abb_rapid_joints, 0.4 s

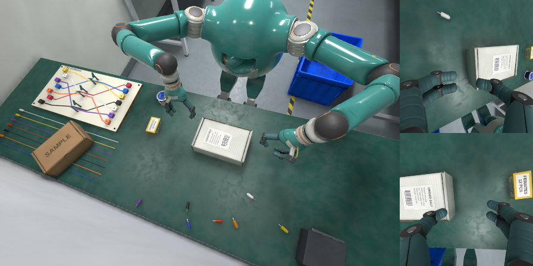R joints 123 73 -69 114 -82 86 -19, 513 -147 151, 24 11 -97, -2 -99 -12, 72, tips 0 -44 143, 12 45 146, -12 45 146. L joints 109 85 -62 96 -64 79 -57, 555 228 154, 12 -43 -90, -14 -90 41, 30, tips 0 24 129, 12 -23 130, -12 -23 130. Torso joints 346. Base. Camera 814 133 824, -33 -24 -91, -35 93 -12
T_ROB_R: MoveAbsJ [123.0,73.4,-69.1,113.6,-82.5,86.4,-18.5], vmax, fine, tool0;
T_ROB_R: g_MoveTo 72.2;
T_ROB_R: Set_thumb [0.0,-44.0,143.2];
T_ROB_R: Set_index [11.5,45.3,145.8];
T_ROB_R: Set_middle [-11.5,45.3,145.7];
T_ROB_L: MoveAbsJ [109.4,84.7,-61.7,96.4,-64.1,79.0,-57.0], vmax, fine, tool0;
T_ROB_L: g_MoveTo 30.0;
T_ROB_L: Set_thumb [0.0,24.4,129.2];
T_ROB_L: Set_index [11.5,-22.8,130.3];
T_ROB_L: Set_middle [-11.5,-22.6,130.5];
Set_torso [346.4];
Set_base [0.0,0.0,0.0];

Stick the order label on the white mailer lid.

T_ROB_R: MoveAbsJ [127.1,55.5,-73.4,101.1,-83.3,90.4,-14.8], vmax, fine, tool0;
T_ROB_R: g_MoveTo 74.7;
T_ROB_R: Set_thumb [0.0,-46.0,144.9];
T_ROB_R: Set_index [11.5,45.5,146.7];
T_ROB_R: Set_middle [-11.5,45.4,146.6];
T_ROB_L: MoveAbsJ [109.3,84.7,-61.8,96.3,-64.0,78.9,-57.1], vmax, fine, tool0;
T_ROB_L: Set_index [11.5,-22.9,130.2];
T_ROB_L: Set_middle [-11.5,-23.4,130.7];
Set_base [-0.1,-0.1,0.0];
